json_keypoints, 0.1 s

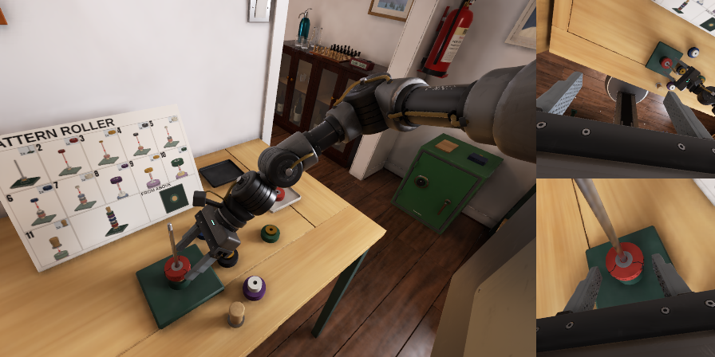R 513 -85 79, 25 70 -67, 94 -34 0, 69. L 571 158 513, 0 0 -100, 0 -100 0, 110. Camera 205 89 582, 45 -64 -62, -76 -64 11
{"right": {"points": [482.6, -169.1, 158.7, 471.4, -70.0, 78.7, 554.6, -100.4, 78.4]}, "left": {"points": [570.9, 157.7, 633.2, 570.8, 92.7, 513.1, 570.7, 222.7, 513.2]}}

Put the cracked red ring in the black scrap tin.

{"right": {"points": [487.4, -154.2, 152.8, 476.5, -55.2, 72.6, 559.6, -85.8, 72.4]}, "left": {"points": [571.0, 158.2, 633.0, 570.9, 93.2, 513.0, 570.7, 223.2, 513.1]}}
